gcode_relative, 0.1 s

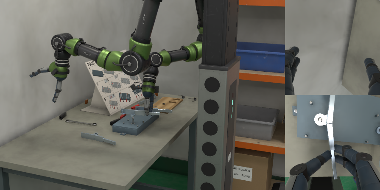R 212 2 892, 9 -13 -99, 23 -96 15, 1, tips 0 -9 144, 12 9 147, -12 9 146. L 621 221 1022, 71 0 -71, -71 0 -71, 126, tips 0 75 145, 12 -74 147, -12 -74 147. Base. Camera -558 1832 1549, 38 -88 -28, -92 -40 0

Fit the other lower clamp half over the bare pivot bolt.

T1 G91 G1 X-0.1 Y0.2 Z-0.5 A0.2 B-0.1 C0.0 S0.0
